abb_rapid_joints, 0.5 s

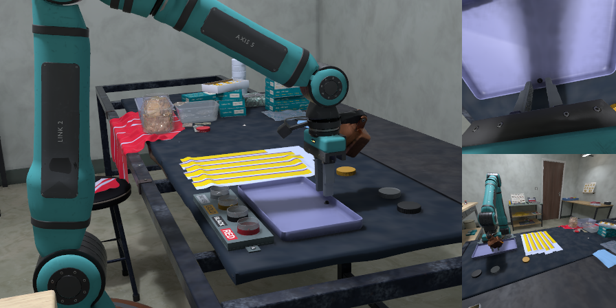R joints 11 1 121 0 58 -6, 597 -106 41, 0 0 -100, 8 100 0, 26. Camera -7 -1170 464, 33 90 -27, 93 -36 -5
MoveAbsJ [11.1,0.7,120.7,-0.2,58.5,-6.1], vmax, fine, tool0;
g_MoveTo 26.3;

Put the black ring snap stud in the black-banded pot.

MoveAbsJ [11.1,1.8,122.1,-0.2,56.0,-6.1], vmax, fine, tool0;
